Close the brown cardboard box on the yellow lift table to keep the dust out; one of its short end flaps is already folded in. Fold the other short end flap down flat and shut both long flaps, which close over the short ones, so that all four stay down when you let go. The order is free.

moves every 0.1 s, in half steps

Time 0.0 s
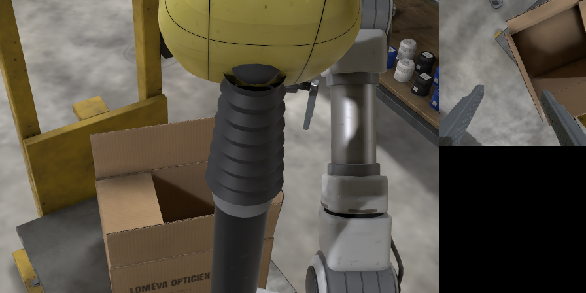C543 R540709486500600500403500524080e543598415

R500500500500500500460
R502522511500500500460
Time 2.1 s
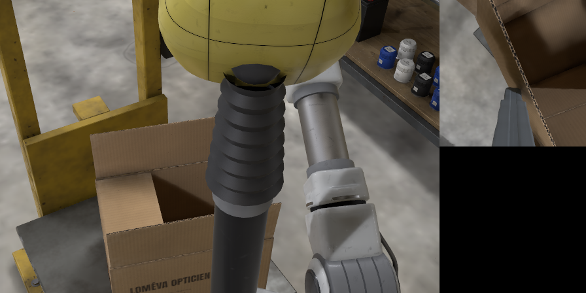C543 R523751493500600500403500524000e533625436

R429546479
R437558482
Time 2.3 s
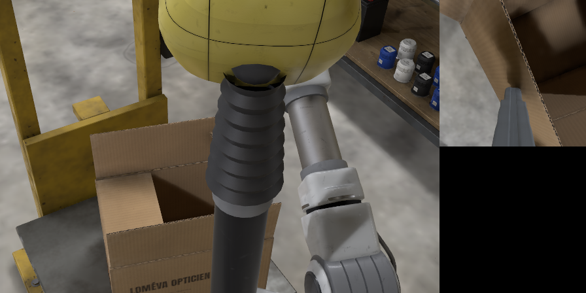C543 R517756491500600500403500524000e528628436

R446566486
R458574490
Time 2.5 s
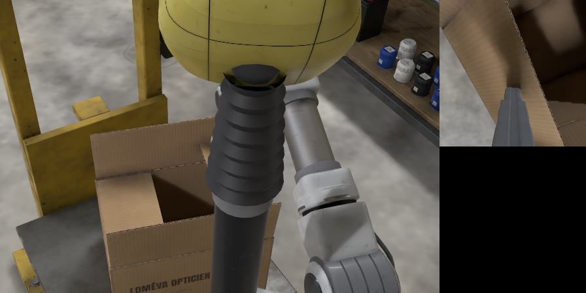C543 R511762490500600500403500524000e524632437

R470576491
R482566495
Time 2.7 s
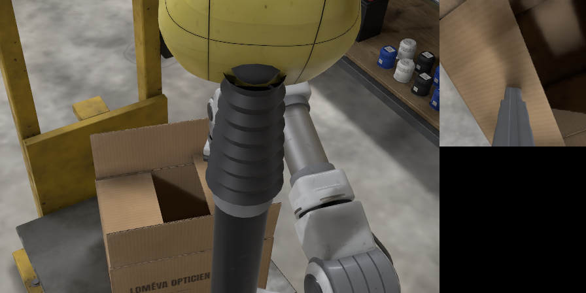C543 R508769489500600500403500524000e522638438

R491552499
R497530500
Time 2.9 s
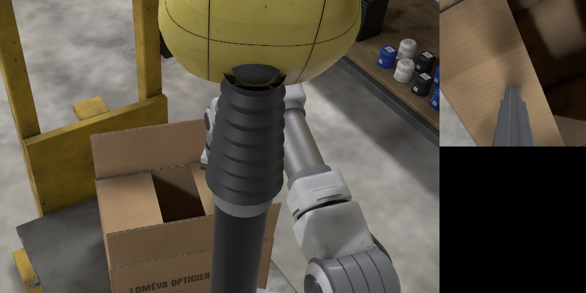C543 R507775488500600499403500524000e521642440

hold
hold
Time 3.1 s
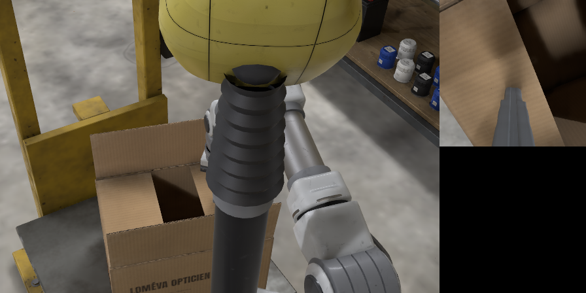C543 R507775488500600500403500524000e520643440

R491478509502500501500
R485448518503500502500
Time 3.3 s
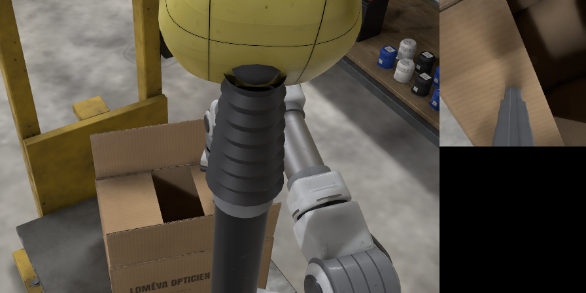C543 R507775489500600500403500524000e520642440

R474414530506500502500
R468402539506500502500
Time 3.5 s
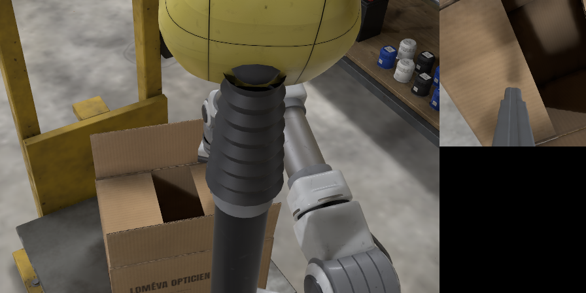C543 R504767491499600502403499524000e520638438

R459400547510500502500
R456404552512500504500
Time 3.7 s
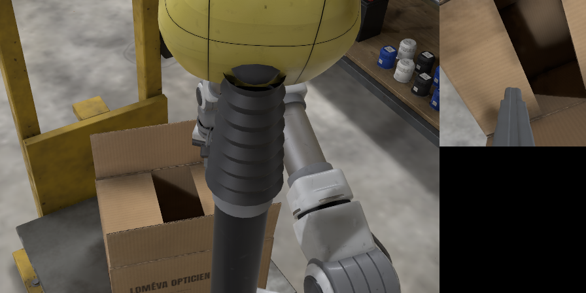C543 R501757496498600505403497524000e519633436

R450410558512500504500
R447414565513500506500
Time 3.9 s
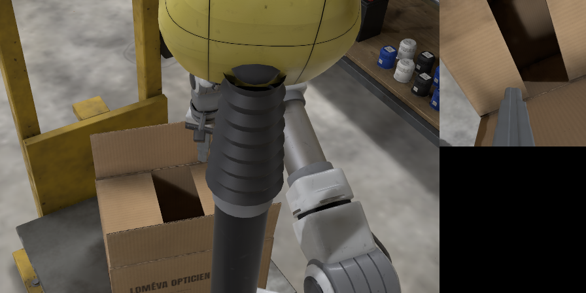C543 R496748501497600509403495524000e518629434

R445424574513500506500
R446432580513500506500
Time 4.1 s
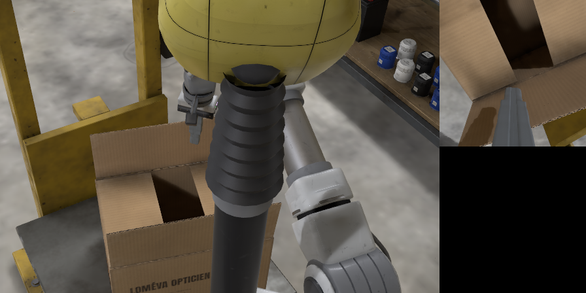C543 R491741508495599513403492524000e517629433

R447452582514500505500
R454472583514500505500
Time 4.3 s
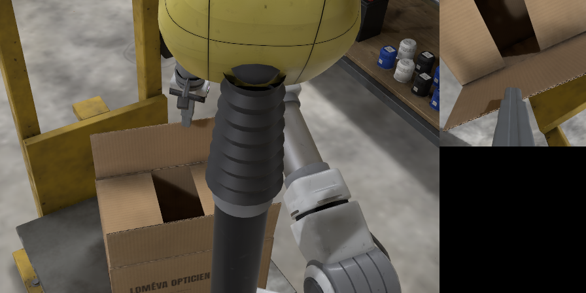C543 R486735516493598517403490524000e516632434

R464498580512500504500
R478520570509500504500
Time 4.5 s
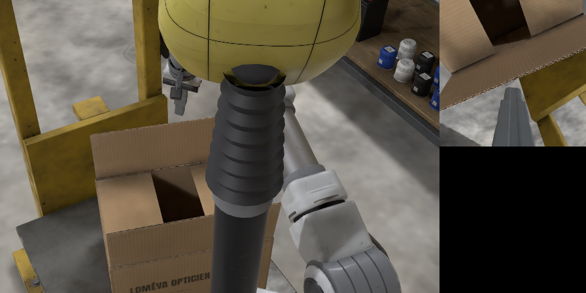C543 R482734523492598521404487523000e514639436

R488546548508500503500
R495562521
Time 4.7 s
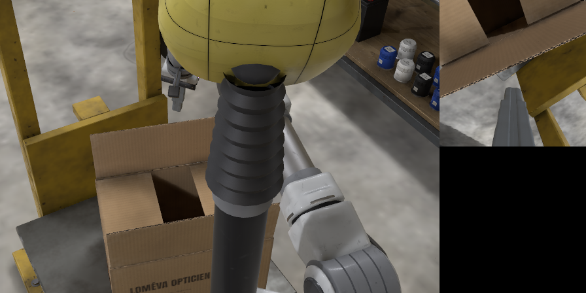C543 R481738529491597523404486523000e514647439

R502562487
R510550458498500499500
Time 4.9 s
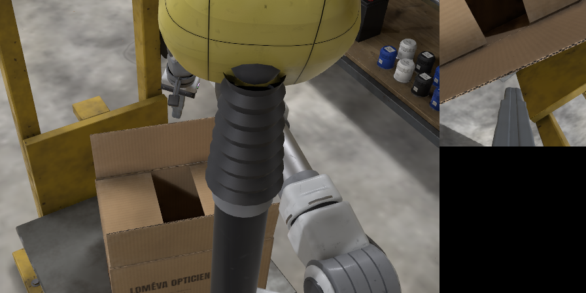C543 R480744528491597524404486523000e514650439

R516528435496500499500
R520516423491500499500
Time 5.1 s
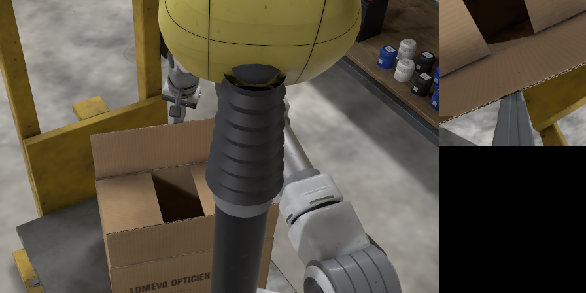C543 R482748523492597522404486523000e514646438

R523512418488500496500
R522522420485500494500
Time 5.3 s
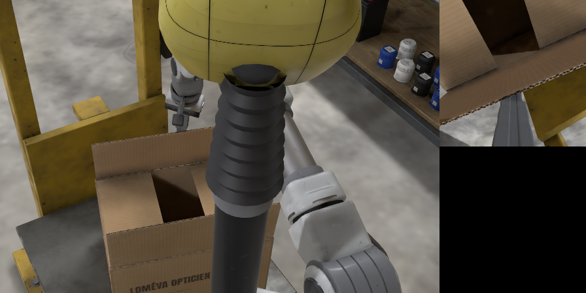C543 R484749515492598519404488523000e514639436

R521536424483500493500
R521548429483500493500
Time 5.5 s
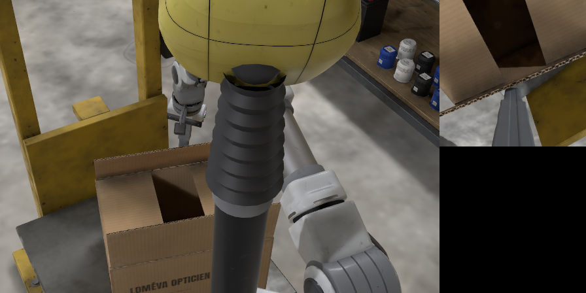C543 R486752508494599514403491524000e514637435

R516558438485500494500
R514566446485500494500
